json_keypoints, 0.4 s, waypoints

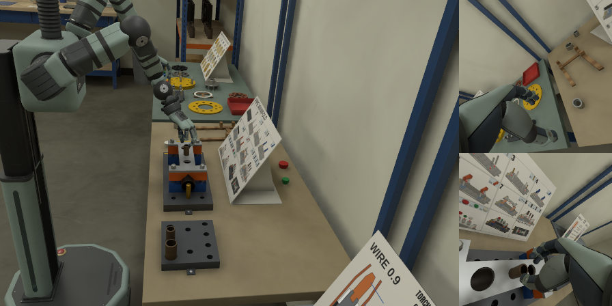R 498 -94 175, 5 0 -100, 69 -72 3, 29, tips 12 18 104, 20 60 105, 5 60 105, -9 34 54. L 409 430 252, 0 0 -100, -91 -41 0, 62, tips 13 -2 105, 20 -77 106, 6 -77 105, -8 -34 55. Base. Camera 398 -1370 808, 18 87 -46, 98 -16 8
{"right": {"points": [491.5, -94.2, 294.8, 480.7, -76.4, 174.1, 514.8, -111.7, 175.8], "thumb": [12.1, 18.3, 104.3], "index": [19.9, 59.9, 105.0], "middle": [5.3, 60.0, 105.0], "ring": [-8.8, 34.0, 53.7]}, "left": {"points": [409.0, 429.8, 371.8, 371.8, 413.1, 251.7, 446.6, 446.8, 251.9], "thumb": [12.9, -2.1, 104.5], "index": [20.2, -76.7, 105.6], "middle": [5.7, -76.7, 105.5], "ring": [-8.4, -33.9, 55.4]}, "base": [0.0, 0.0, 0.000]}

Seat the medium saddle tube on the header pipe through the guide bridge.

{"right": {"points": [466.0, -254.0, 290.4, 445.0, -237.3, 169.9, 493.7, -268.9, 171.0], "thumb": [12.9, 13.7, 104.3], "index": [19.9, 64.0, 105.0], "middle": [4.8, 65.0, 105.0], "ring": [-8.8, 33.6, 55.0]}, "left": {"points": [408.8, 428.2, 372.4, 371.6, 411.8, 252.2, 446.4, 445.6, 252.5], "thumb": [13.1, -2.2, 104.5], "index": [20.2, -76.5, 105.6], "middle": [5.6, -76.6, 105.4], "ring": [-8.4, -33.9, 54.9]}, "base": [-0.1, 0.0, 0.000]}
